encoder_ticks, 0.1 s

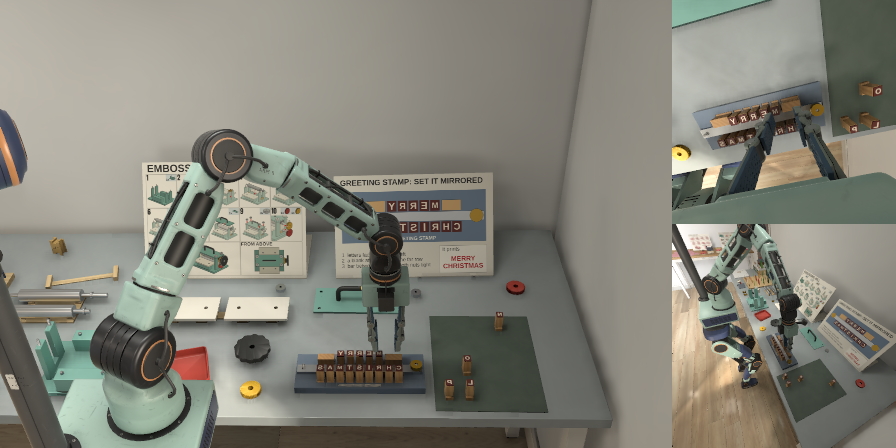R joints 28 43 -40 101 35 49 94, 303 -426 892, 1 -1 -100, 3 -100 1, 34. Torso joints 358. Base. Camera -854 -426 2015, 81 7 -58, 5 -100 -4
2369,2534,1596,3197,2449,2603,3116,34,358,0,0,2048

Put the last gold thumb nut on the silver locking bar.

2299,2469,1621,3296,2410,2549,3035,35,358,0,0,2048
